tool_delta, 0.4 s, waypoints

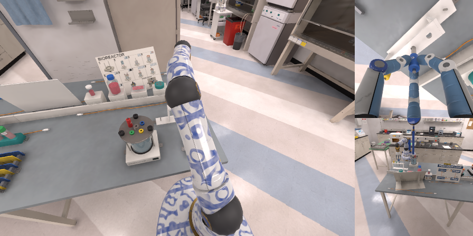R 21 499 622, 0 100 0, -51 0 86, 12, tips 0 -14 146, 12 7 146, -12 7 146. Base. Head -12 48. Camera 690, 0 74 67, 100 0 0

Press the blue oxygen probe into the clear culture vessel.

R514496410500500501502t500523486i472483478m528484479 B500500500
